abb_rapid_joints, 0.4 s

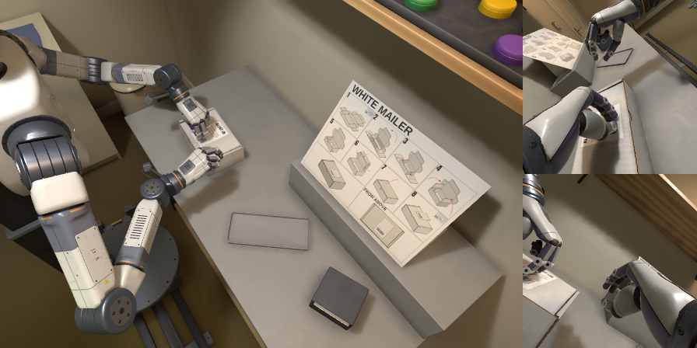R joints -19 47 -30 132 116 43 -89, 441 -197 148, 78 8 -62, 61 6 79, 16, tips 15 31 124, 24 62 126, 7 62 125, -10 41 66, -21 39 59. L joints 38 26 -55 103 64 -61 -25, 464 -25 89, 3 -14 -99, -18 97 -14, 3, tips 15 -38 124, 23 -56 125, 6 -56 125, -10 -40 66, -22 -39 59. Torso joints 746. Base. Camera 187 -801 997, 33 46 -82, 82 -58 0
T_ROB_R: MoveAbsJ [-18.9,46.6,-30.3,132.3,115.7,42.6,-89.2], vmax, fine, tool0;
T_ROB_R: g_MoveTo 15.5;
T_ROB_R: Set_thumb [14.9,31.4,124.3];
T_ROB_R: Set_index [23.9,62.0,125.6];
T_ROB_R: Set_middle [6.5,61.9,125.2];
T_ROB_R: Set_ring [-10.2,40.6,65.6];
T_ROB_R: Set_little [-21.3,38.6,59.0];
T_ROB_L: MoveAbsJ [37.8,26.5,-54.8,103.3,64.3,-61.4,-25.4], vmax, fine, tool0;
T_ROB_L: g_MoveTo 2.5;
T_ROB_L: Set_thumb [14.6,-38.1,124.2];
T_ROB_L: Set_index [23.4,-55.6,125.1];
T_ROB_L: Set_middle [6.2,-55.7,124.7];
T_ROB_L: Set_ring [-9.9,-40.3,65.9];
T_ROB_L: Set_little [-21.5,-39.4,59.4];
Set_torso [745.9];
Set_base [0.0,0.0,0.0];

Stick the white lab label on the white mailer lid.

T_ROB_R: MoveAbsJ [-18.8,47.0,-30.0,132.2,116.1,42.4,-89.0], vmax, fine, tool0;
T_ROB_R: g_MoveTo 18.8;
T_ROB_R: Set_thumb [15.0,25.4,124.3];
T_ROB_R: Set_index [23.9,68.0,125.6];
T_ROB_R: Set_middle [6.5,67.9,125.2];
T_ROB_R: Set_ring [-10.3,40.8,65.1];
T_ROB_R: Set_little [-20.8,38.7,59.1];
T_ROB_L: MoveAbsJ [38.0,26.2,-54.9,102.9,64.4,-61.6,-25.4], vmax, fine, tool0;
T_ROB_L: g_MoveTo 6.7;
T_ROB_L: Set_thumb [15.3,-30.7,124.2];
T_ROB_L: Set_index [23.4,-62.2,125.1];
T_ROB_L: Set_middle [6.2,-62.3,124.8];
T_ROB_L: Set_ring [-10.2,-40.4,66.5];
T_ROB_L: Set_little [-21.2,-39.4,60.2];
Set_base [0.0,-0.2,0.0];
